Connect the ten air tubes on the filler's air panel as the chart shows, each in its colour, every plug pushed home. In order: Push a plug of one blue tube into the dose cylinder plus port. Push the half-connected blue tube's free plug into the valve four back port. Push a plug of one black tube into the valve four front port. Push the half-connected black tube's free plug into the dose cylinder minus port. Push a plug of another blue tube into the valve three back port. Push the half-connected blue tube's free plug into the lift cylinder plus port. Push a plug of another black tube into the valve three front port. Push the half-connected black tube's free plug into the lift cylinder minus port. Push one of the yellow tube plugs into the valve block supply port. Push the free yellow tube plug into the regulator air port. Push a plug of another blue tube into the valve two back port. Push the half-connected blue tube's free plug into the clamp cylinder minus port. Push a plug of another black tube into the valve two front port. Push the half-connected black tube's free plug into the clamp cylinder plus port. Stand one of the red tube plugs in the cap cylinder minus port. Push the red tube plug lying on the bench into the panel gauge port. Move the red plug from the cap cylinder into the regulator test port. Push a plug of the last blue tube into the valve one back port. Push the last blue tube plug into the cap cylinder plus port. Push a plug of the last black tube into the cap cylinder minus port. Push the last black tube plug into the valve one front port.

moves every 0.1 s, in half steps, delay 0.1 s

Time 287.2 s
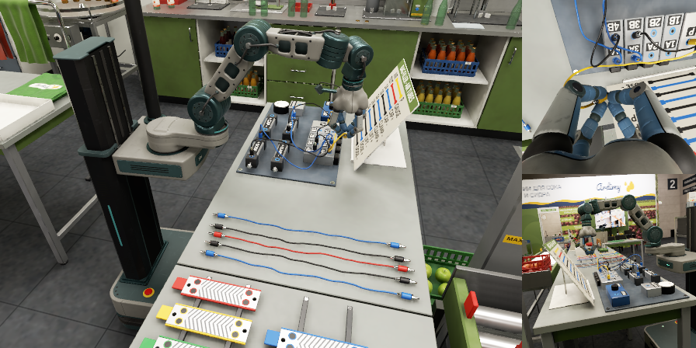C536 R569644505502600510585493552010t500481656i510500652m500510652r482500656e498574508

R519498562480434500500
R519498566479434496500
R516498570480434494500
R514498575479434492500
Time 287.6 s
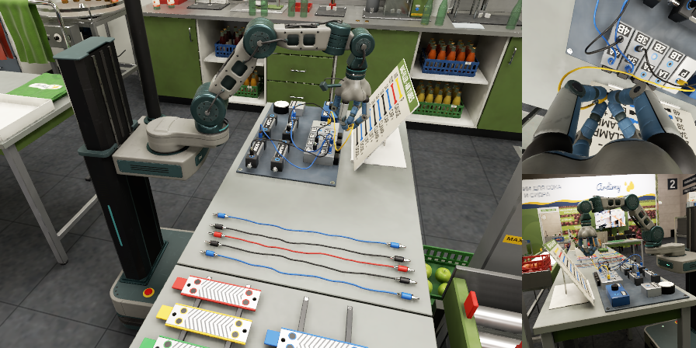C536 R572643518501600497549502587010t500481656i510500652m500510652r482500656e500575521

R514500579478436490500
R514502586479436487500
R513502593479438483500
R514500599480442480500
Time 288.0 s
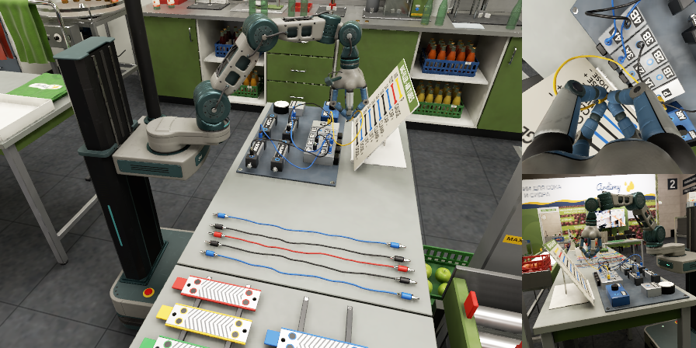C536 R576643536513598487503513599010t500481656i510500652m500510652r482500656e497574535

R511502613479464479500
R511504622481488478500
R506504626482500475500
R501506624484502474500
